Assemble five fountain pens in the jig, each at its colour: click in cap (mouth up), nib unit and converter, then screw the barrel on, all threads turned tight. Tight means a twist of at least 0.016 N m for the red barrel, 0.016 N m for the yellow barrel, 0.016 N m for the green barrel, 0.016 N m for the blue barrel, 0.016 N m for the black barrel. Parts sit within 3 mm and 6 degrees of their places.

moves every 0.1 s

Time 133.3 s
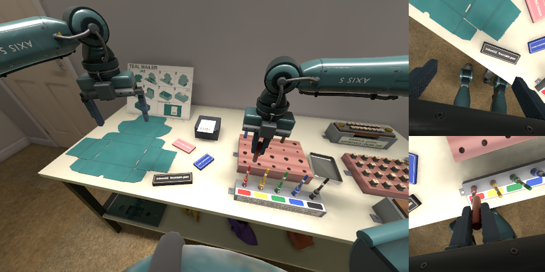C540 R539578324500600500597500475013e609516295 L446557337500600501598500518110e399517280

R487502491500495501500
R494503496
hold
hold
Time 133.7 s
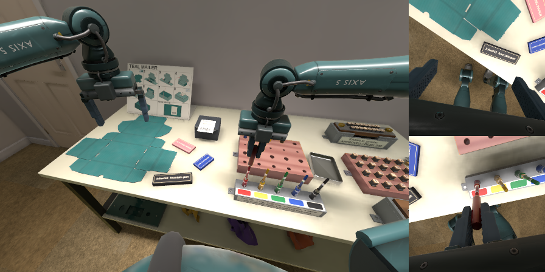C540 R537578322499600500597501478013e608516296 L446557337500600501598500518110e399517280

hold
R501503500
R501506500
R500512500
R500518500
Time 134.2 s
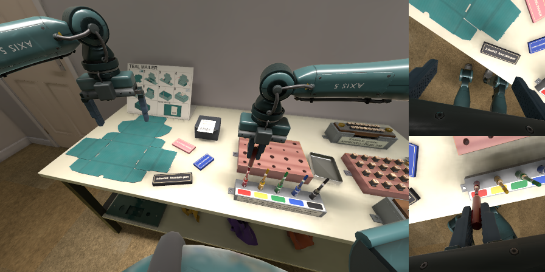C540 R537581322499600500597501478013e608517296 L446557337500600501598500518110e399517280

R500522500500499500500e497505504
R500523500
R499520500
R500516500
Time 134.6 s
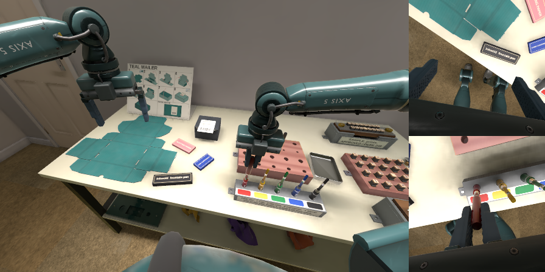C540 R537591322499600500598501478013e607520298 L446557337500600501598500518110e399517280

R500510500
R500506500
hold
hold
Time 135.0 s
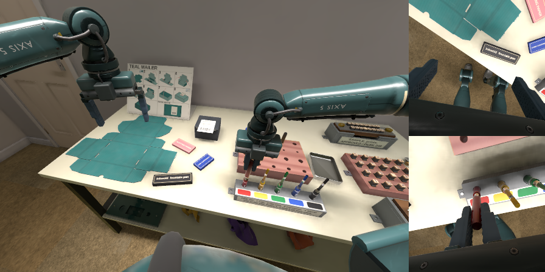C540 R537594322499600500598501479013e607521299 L446557337500600501598500518110e399517280

hold
R500500500
R500501500
R500504500
R500506500
R500507500
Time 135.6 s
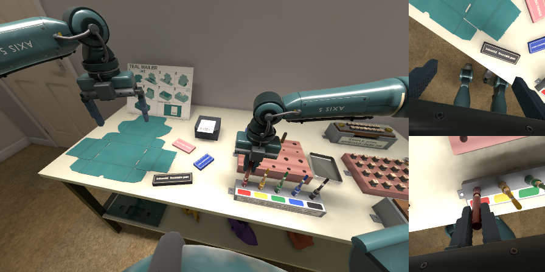C540 R537595322499600500598501479013e607522299 L446557337500600501598500518110e399517280

R500506500
R500504500
hold
hold
R500501500500523500500
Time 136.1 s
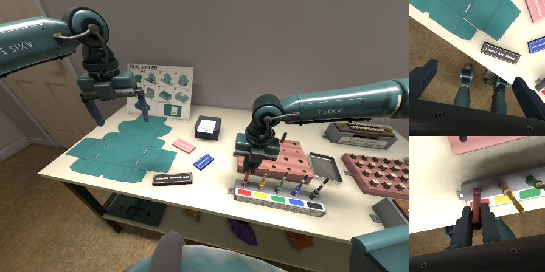C540 R537597322499600500598501479013e606522299 L446557337500600501598500518110e399517280

R500501500500546500500e498496500
R500501500500555500500
R500501501500556500500
R500501501501556500500e500497500
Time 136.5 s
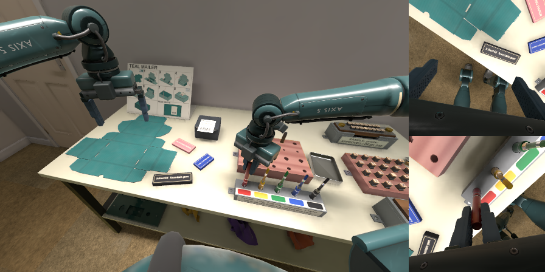C540 R537596322500600500558500419013e606521300 L446557337500600501598500518110e399516280

R500501501501556500500
R500501501501556500500
R500501501501556500500e499496500
R500501501501556500500
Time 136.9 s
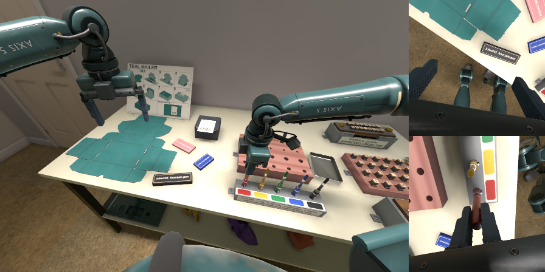C540 R537596322500600500480500402013e605520300 L446557337500600501598500518110e399517280

R500501501501556500500
R501501502501556500500e499497500
R501501502501556500500
R501501501501556500500
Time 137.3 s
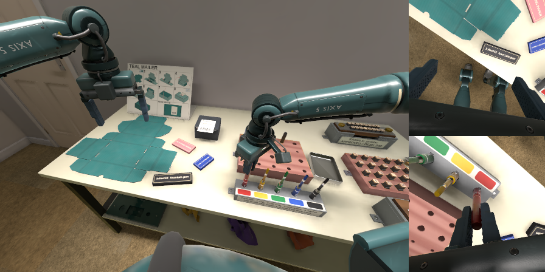C540 R537596322500600500414500448013e605519300 L446557337500600501598500518110e399517280

R501501501501556500500e498496500
R501501501501556500500
R501501501501555499500
R501501501501555499500e498496500
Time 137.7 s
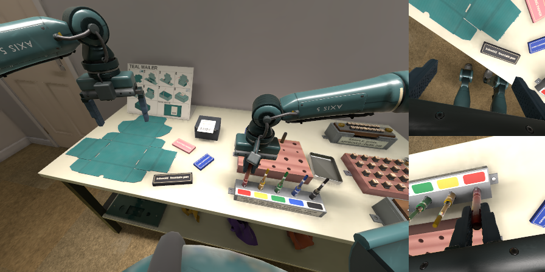C540 R537597322500600500404500527013e605518300 L446557337500600501598500518110e399517280

R501501501501556499500
R501501501501556499500
R501501501501556500500e498495500
R501501501501556500500
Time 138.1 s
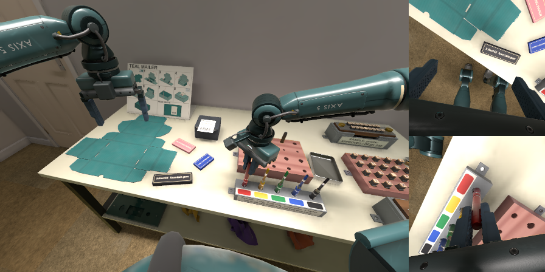C540 R537596322500600500454500589013e604516299 L446557337500600501598500518110e399516280

R501501501501552499500
R501501501500533499500
hold
hold
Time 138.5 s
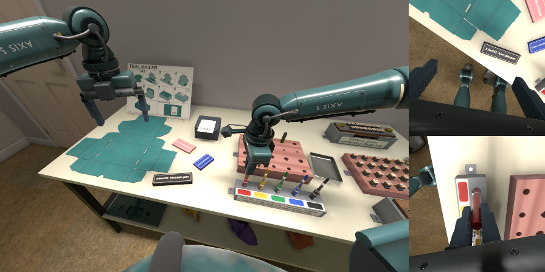C540 R537597322500600499503501600013e604516299 L446557337500600501598500518110e399517280

R501501500501500499500
hold
hold
R501501501500500500510
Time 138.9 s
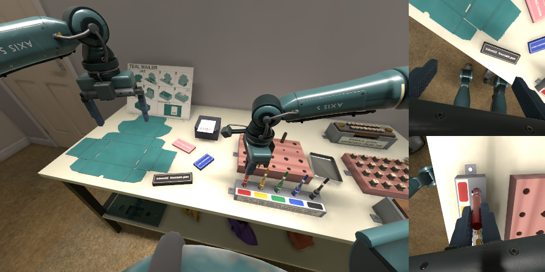C540 R537597322500600500503500600013e604515299 L446557337500600501598500518110e399517280

R501501501500500500507
hold
R500500500500499499500
R500499500500496499500
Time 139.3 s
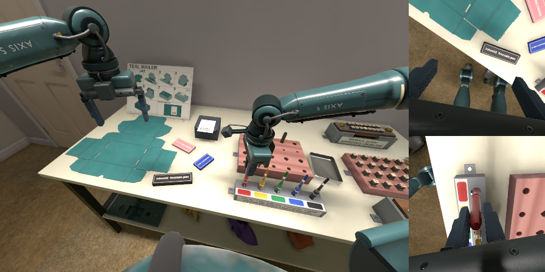C540 R537597322500600500503500600020e604516299 L446557337500600501598500518110e399517280

R500499500500477500500
R500500500500456500500e500501500
R500501500500445500500
R500500500500443499500
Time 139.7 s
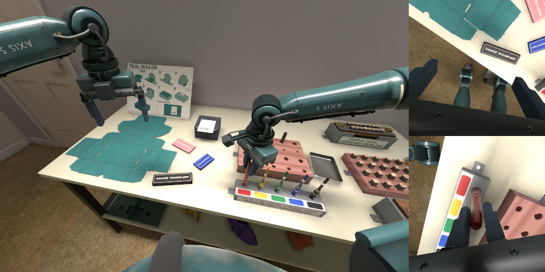C540 R537597322500600500451500587020e604516299 L446557337500600501598500518110e399517280

R501500500500443499500e501502500
R500500500500444500500
R500500500500444500500
R500500500500443500500e500502500
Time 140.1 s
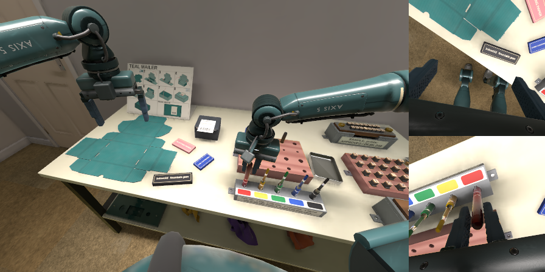C540 R537597322500600501403500523020e605518299 L446557337500600501598500518110e399517280

R500500500500443500500
R500500500500443499500
R500500500500443499500
R500500500499444499500e502502500
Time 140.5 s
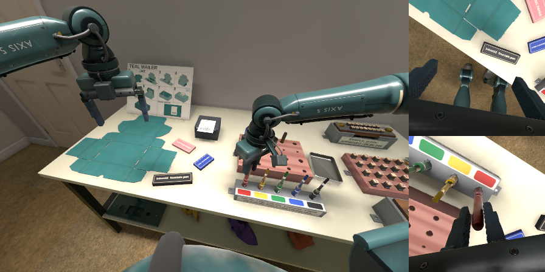C540 R537597322500600501418501443020e605519299 L446557337500600501598500518110e399517280

R500500500499444500500
R500500500500443500500e501501499
R500500500500443500500
R500500500500443500500
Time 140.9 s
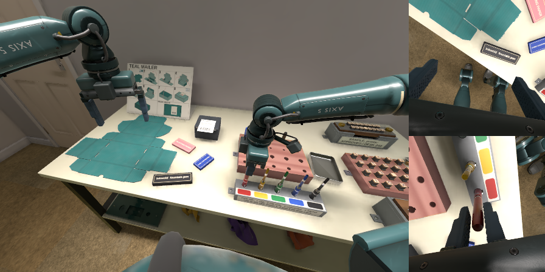C540 R537596322500600501487501401020e606520299 L446557337500600501598500518110e399517280

R500500500499444500500e501502500
R500500500500444499500
R500500500500443499500
R500500500500443500500e500502500
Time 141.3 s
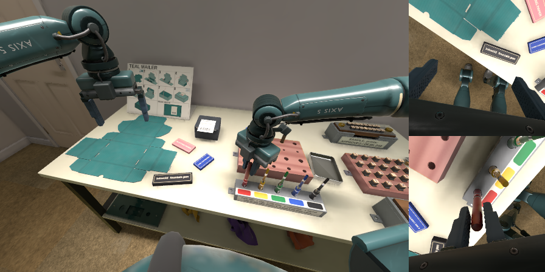C540 R537597322500600501565501424020e606521299 L446557337500600501598500518110e399516280

R500500500499443500500
R500500500500443500500
R500501500500444499500e499501501
R500500500500444499500
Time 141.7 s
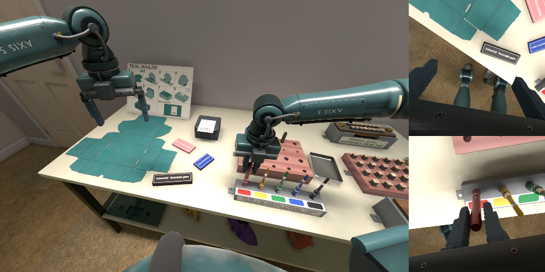C540 R537597322500600500600500496020e606522299 L446557337500600501598500518110e399517280

R500500500499443500500
R500500500499443500500e501502500
R501500500500443500500
R500500500500447499500
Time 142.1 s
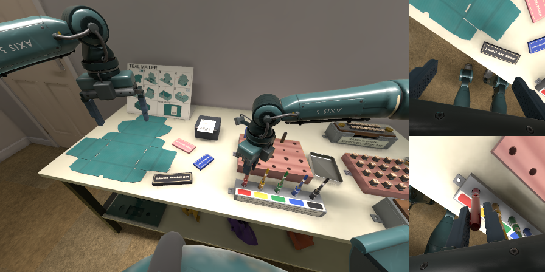C540 R537597322500600500570500572020e607523299 L446557337500600501598500518110e399517280

R500500499500467499500
R500500500500488500500
R500500500
R500500500500500500480
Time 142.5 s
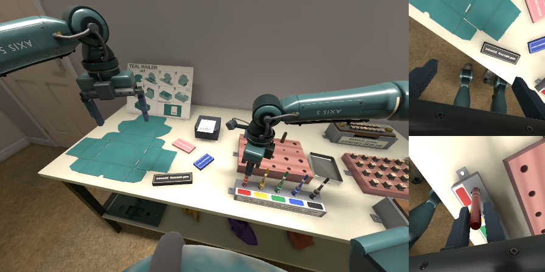C540 R537597322500600500545500589020e607524300 L446557337500600501598500518110e399517280

hold
hold
hold
R500500501500504500500
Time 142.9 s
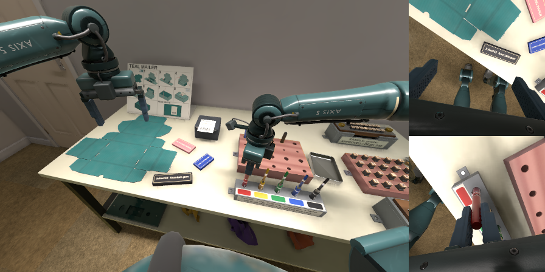C540 R537597322500600500545500589013e607524300 L446557337500600501598500518110e399517280

R500500501500523500500e499496500
R500500501501544500500
R500500501501555500500
R500500501501557500500e501497499
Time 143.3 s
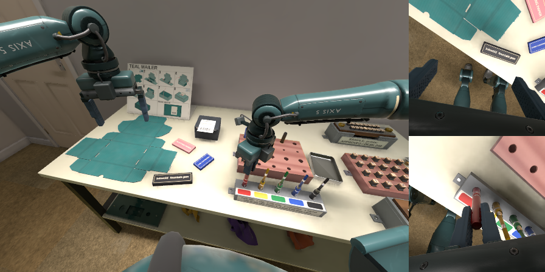C540 R537597322500600499584500554013e606523300 L446557337500600501598500518110e399517280

R500500501501557500500
R501500502501557500500
R501500502501557500500e500497499
R501500502502557499500
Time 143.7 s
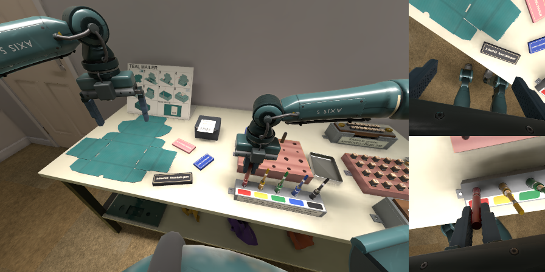C540 R537597322499600499596501474013e607522299 L446557337500600501598500518110e399517280

R501500502502557499500
R502500502501557499500e499497500
R502500502501557499500
R502500502501557499500
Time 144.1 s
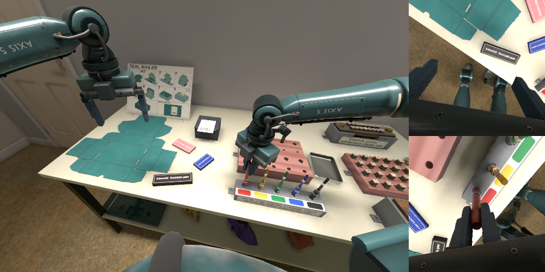C540 R537597322499600499545500411013e606521299 L446557337500600501598500518110e399517280

R502500501501557499500e498496500
R502500501501557499500
R502500501501557498500
R502500501501557498500e497495501
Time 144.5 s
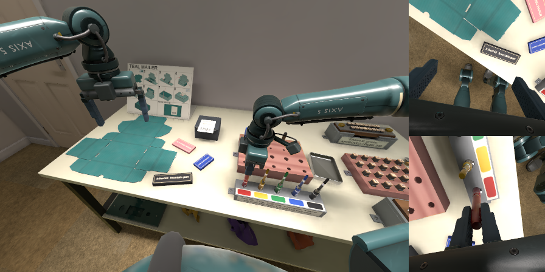C540 R537597322499600500464500407013e606520299 L446557337500600501598500518110e399517280

R502500501501557499500
R502500500500557499500
R502500500500557499500e497495501
R502500500500557499500
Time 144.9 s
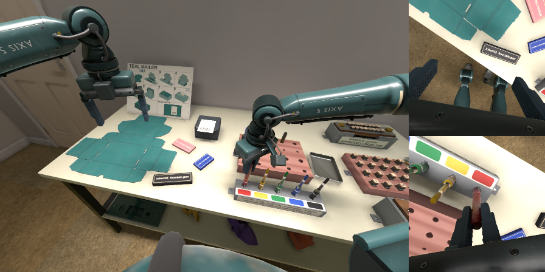C540 R537597322499600501407499464013e605519299 L446557337500600501598500518110e399517280

R502500500500557499500
R502500500500557499500e496496501
R501500499500557499500
R501500499500557499500
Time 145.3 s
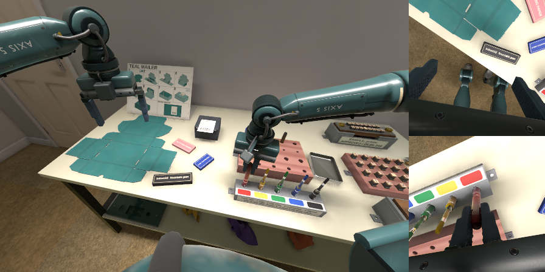C540 R537597322500600500411500545013e605517299 L446557337500600501598500518110e399517280

R501500500500557500500e498495500
R501500500500557500500
R500500500500557500500
R500500500500553500500
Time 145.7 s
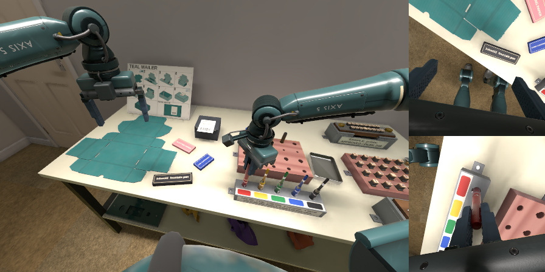C540 R537597322500600500474500597013e604516299 L446557337500600501598500518110e399517280

R500500500500533500500
R500500500500512500500
hold
hold
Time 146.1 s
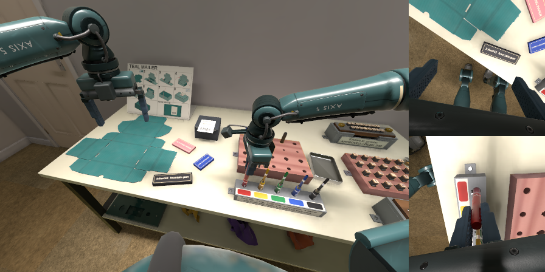C540 R537597322500600500503500600013e604516299 L446557337500600501598500518110e399517280

R500500501501500500510
R500500501501500500507
hold
hold
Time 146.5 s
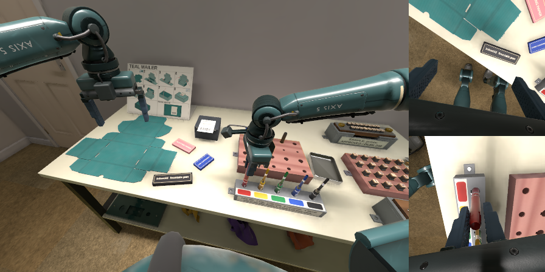C540 R537597322500600500503500600020e604516299 L446557337500600501598500518110e399517280

R500500499500496500500e498497500
R500500499500477500500e498498500
R500500500500456499500
R500500501500446499500
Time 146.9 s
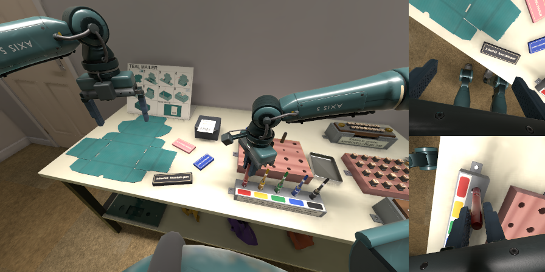C540 R537597322501600501461500592020e604516299 L446557337500600501598500518110e399517280

R500500500499444500500
R500500500499443500500e501502500
R500500500500443500500
R500500500500443500500
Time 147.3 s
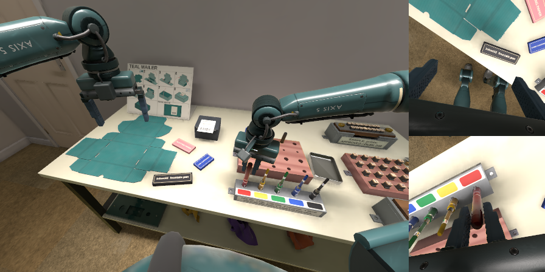C540 R537597322500600501406500533020e605517300 L446557337500600501598500518110e399517280

R500500500500444499500
R500500500500444499500e500501500
R500500500500443500500
R500500500500443500500
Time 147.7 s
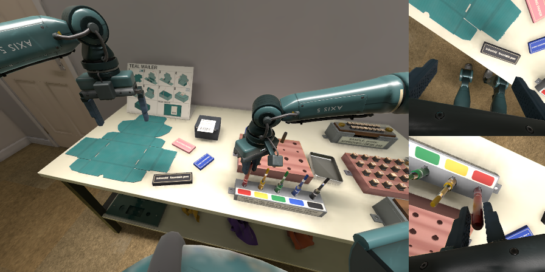C540 R537597322500600501412501453020e605518299 L446557337500600501598500518110e399516280

R501500500500443500500e502501499
R500500500500444500500
R499500500500444499500
R500500500500443499500
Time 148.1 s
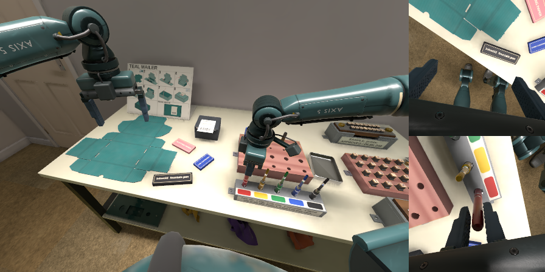C540 R537597322500600501476501403020e606520299 L446557337500600501598500518110e399517280

R500500500499443500500e500501500
R500500500499443500500
R500500500500443500500
R500500500500444500500
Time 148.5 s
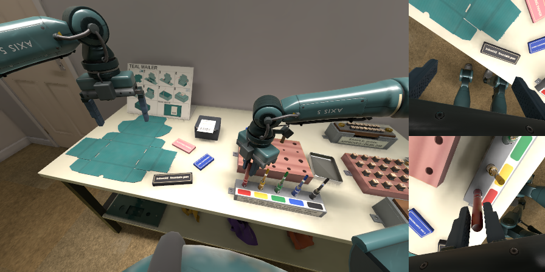C540 R537597322499600501556501417020e606521299 L446557337500600501598500518110e399517280

R500500500500444499500e499501501
R500500500500443499500
R500500500500443500500e499500500
R500501500499444500500
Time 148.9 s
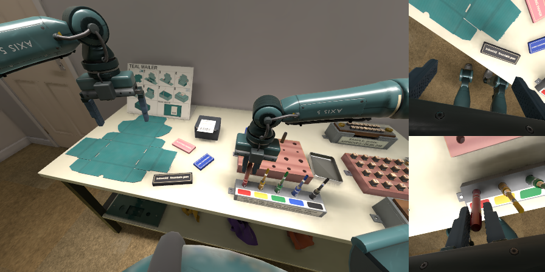C540 R537597322499600500599501485020e606522299 L446557337500600501598500518110e399517280

R500500500499443500500
R500500499500443499500e499501501
R501500500500443499500
R500500500500443500500
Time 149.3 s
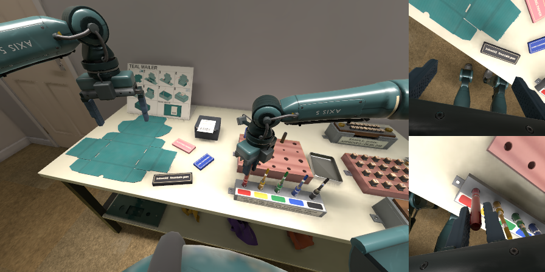C540 R537597322500600500577500564020e606523300 L446557337500600501598500518110e399517280

R500500500500448500500e500501500
R500500500500467500500
R500500500500487500500
hold
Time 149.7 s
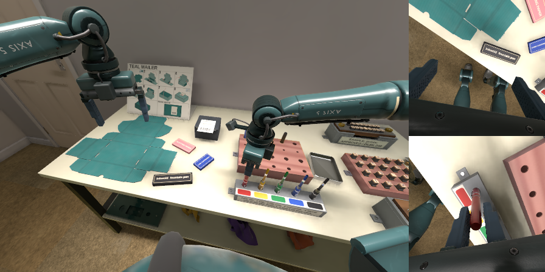C540 R537597322500600500546500589020e607523300 L446557337500600501598500518110e399517280

R500500500500500500480
hold
hold
hold
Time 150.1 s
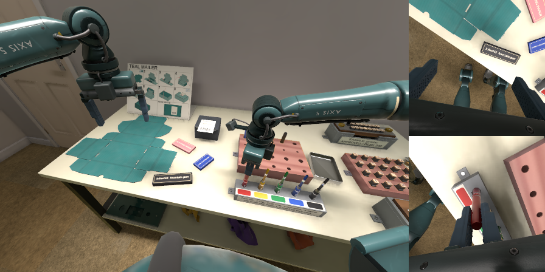C540 R537597322500600500546500589014e607523300 L446557337500600501598500518110e399517280

R500500501500504500500
R500500501500524500500
R500500501501544500500
R500500501501554500500e498496500
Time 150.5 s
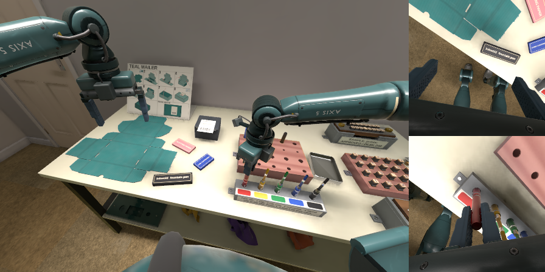C540 R537597322500600500579500562013e607523300 L446557337500600501598500518110e399517280

R501500501501557500500
R501500501501558500500
R501500501501557500500
R501500502501557500500e498496500
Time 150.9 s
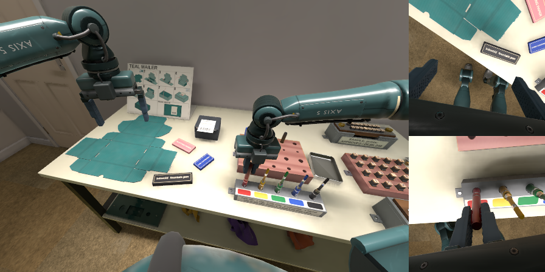C540 R537597322499600500599501483013e607523299 L446557337500600501598500518110e399517280

R501500502501557499500
R501500502501558499500
R501500502501557499500e500497500
R502500501501557500500
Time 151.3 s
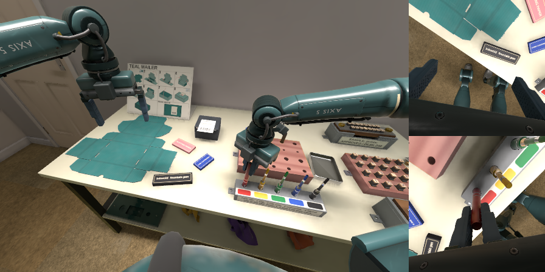C540 R537597322499600499554500416013e606521300 L446557337500600501598500518110e399517280

R502500501501557499500
R502500501501557499500e498495500
R502500501501557499500
R502500501501558499500
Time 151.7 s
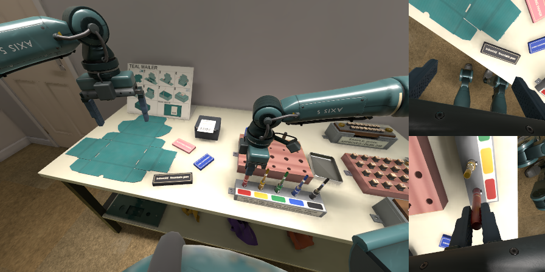C540 R537597322499600500474500404013e606520299 L446557337500600501598500518110e399517280

R502500501501558499500e497497501
R502500501501557499500
R502500501500557499500e496495501
R502500500500557499500
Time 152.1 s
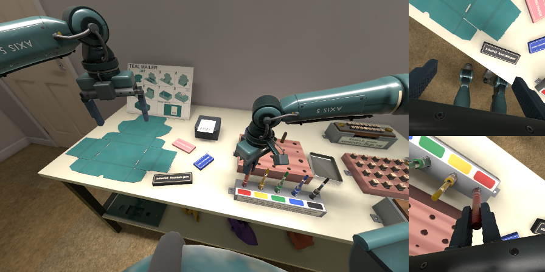C540 R537597322499600500411499455013e605519299 L446557337500600501598500518110e399517280

R502500500501557499500
R501500500501557499500e497496501
R501500500500557499500
R501500500500557499500
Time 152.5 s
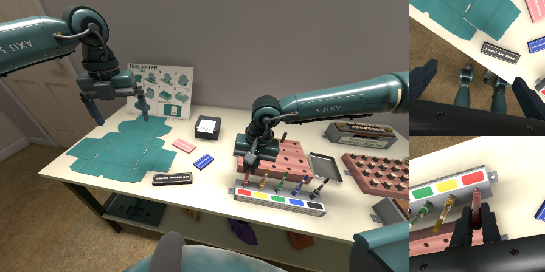C540 R537597322500600500407500536013e605518300 L446557337500600501598500518110e399517280

R501500500501557500500e497495500
R501500500501557500500
R501500500500557499500
R501500500500557499500
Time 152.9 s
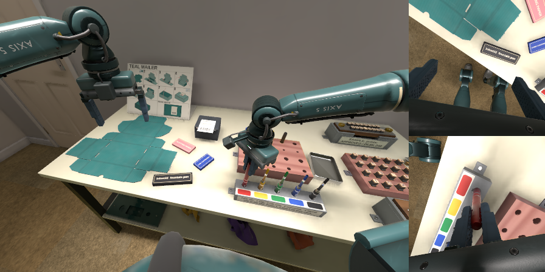C540 R537597322500600500465500594013e604517299 L446557337500600501598500518110e399517280

R500500500501553500500e497495500
R500500500501533500500
R500500501500512499500
hold
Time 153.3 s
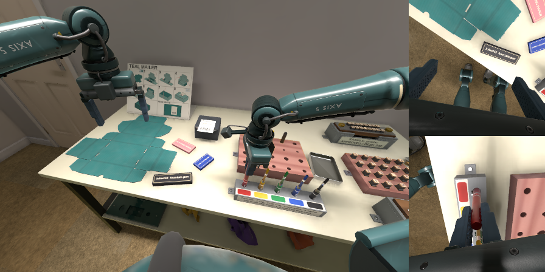C540 R537597322500600499504501600013e604516300 L446557337500600501598500518110e399517280

hold
R501500501501500500510
R501500501501500500506
R500500500
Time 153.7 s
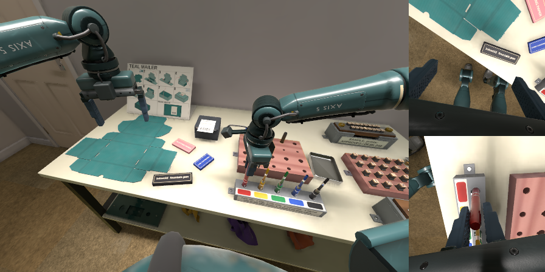C540 R537597322500600500504500600019e604516299 L446557337500600501598500518110e399517280

hold
R500500500500496500500
R500500500500477500500
R500500500500456499500
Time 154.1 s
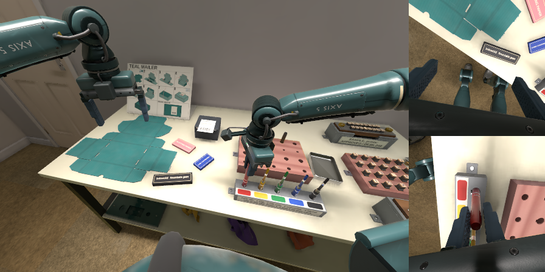C540 R537597322500600500482500598019e604516299 L446557337500600501598500518110e399517280

R500500500500446499500e500502501
R500500500499444500500
R500500500499443500500
R500500500500443499500e501502500
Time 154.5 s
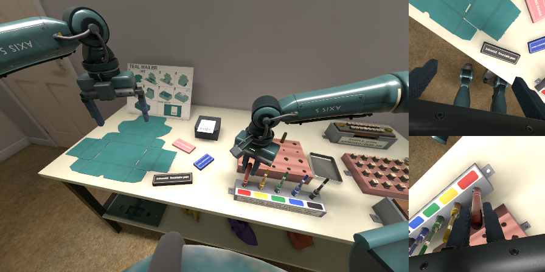C540 R537598322500600500415500553019e604518300 L446557337500600501598500518110e399517280

R500500500500443500500
R500500500500443500500
R500500500500443500500e500502500
R500500500500443499500
